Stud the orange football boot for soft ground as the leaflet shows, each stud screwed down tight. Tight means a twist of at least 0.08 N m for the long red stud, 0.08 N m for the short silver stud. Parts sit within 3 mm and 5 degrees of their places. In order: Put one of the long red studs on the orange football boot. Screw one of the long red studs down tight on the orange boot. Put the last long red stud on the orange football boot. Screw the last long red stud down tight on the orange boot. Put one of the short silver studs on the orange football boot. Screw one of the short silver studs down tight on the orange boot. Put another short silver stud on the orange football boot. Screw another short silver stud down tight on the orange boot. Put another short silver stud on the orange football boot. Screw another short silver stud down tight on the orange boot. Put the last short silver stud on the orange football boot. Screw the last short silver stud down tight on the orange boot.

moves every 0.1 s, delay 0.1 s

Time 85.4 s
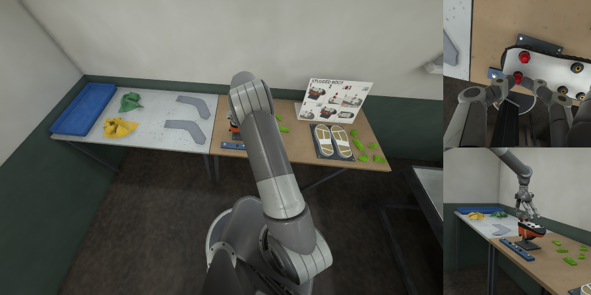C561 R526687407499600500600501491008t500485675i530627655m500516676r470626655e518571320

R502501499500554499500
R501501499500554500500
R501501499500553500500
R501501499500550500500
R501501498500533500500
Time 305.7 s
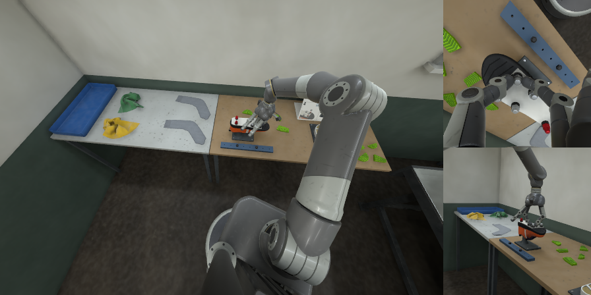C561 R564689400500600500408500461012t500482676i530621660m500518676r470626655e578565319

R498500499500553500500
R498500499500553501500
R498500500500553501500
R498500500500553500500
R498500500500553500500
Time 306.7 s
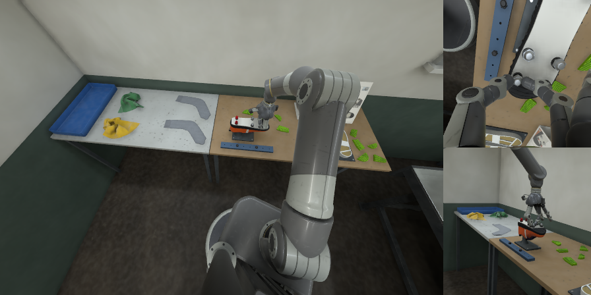C561 R564689400500600499507501600012t500482676i530621660m500518676r470626655e561561321

R500500501501553500500
R500499501500553500500
R500500501500552500500
R500500501500552500500
R501500500500553500500
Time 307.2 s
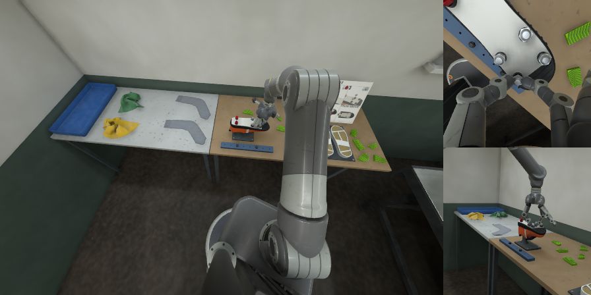C561 R564689400500600500589501546012t500482675i530621660m500518676r470626655e551561322

R501500500500552499500
R501500500500552499500
R501500500500552499500e484503501
R501500499500552500500
R501500499500552500500
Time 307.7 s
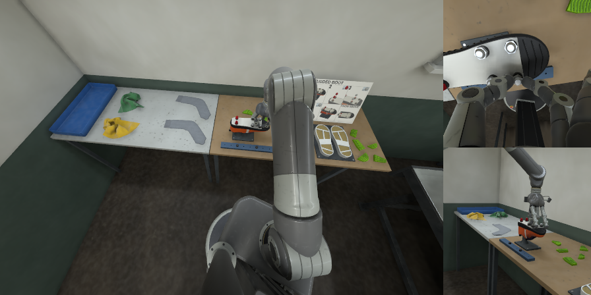C561 R564689400500600500585500448012t500482675i530621660m500518676r470626655e541563322

R501500499500552499500
R501500498500552499500
R501500498500548500500
R500500498500529500500
R500500498500510500500
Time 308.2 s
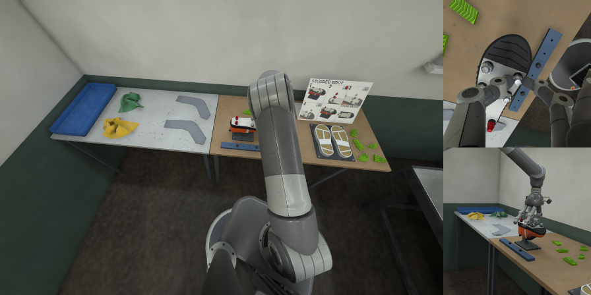C561 R564689400500600500516500401012t500482675i530621660m500518676r470626655e532567323

hold
hold
Rt500492500m500505500
Rt500494499m500504499
Rt500495498m500504499
Rt500493499m500505500
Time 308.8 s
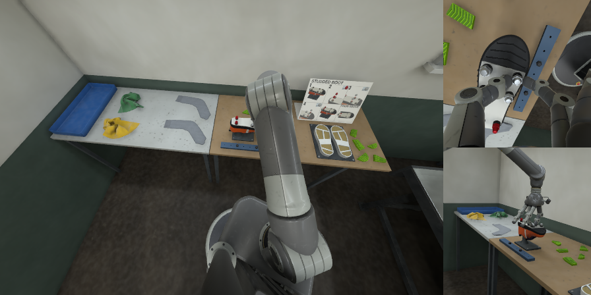C561 R564689400500600500514500401020t500478675i530621660m500521675r470626655e531567323

Rt500495501m500503502
Rt500497502m500501502
hold
Rm500500501
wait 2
R500500500500477500500
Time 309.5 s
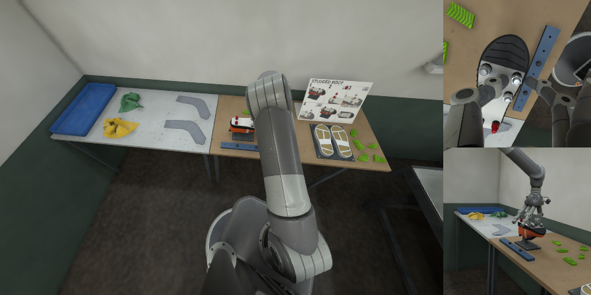C561 R564689400500600500515500401028t500473676i530621660m500525678r470626655e532567323

R501500500500455500500
R502499500500449500500
R500499500500448500500
R499500500500448500500
R500500500500449500500
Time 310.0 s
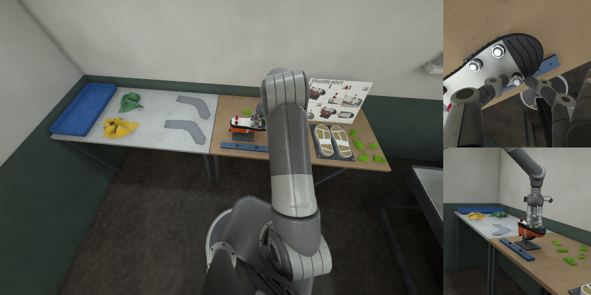C561 R564689400500600500589500455028t500473676i530621660m500525678r470626655e542563322

R501500500500449500500
R501499500500449500500
R500499500500448500500
R500500500500448500500
R500500500500449500500
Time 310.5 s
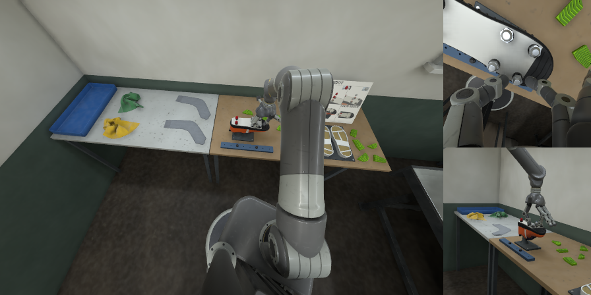C561 R564689400501600500585499552028t500473676i530621660m500525678r470626655e552561321

R500500500499449501500
R500500500499449500500
R500500500500449500500
R500500500500449500500
R500500499500449500500
